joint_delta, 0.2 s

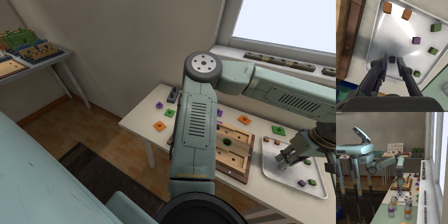R joints -30 109 89 113 73 84 70, 619 -210 44, 0 0 -100, 47 -88 0, 25. Torso joints 584. Base. Camera 223 43 514, 58 37 -73, 54 -84 0

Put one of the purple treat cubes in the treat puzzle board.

R501493510503510493503500
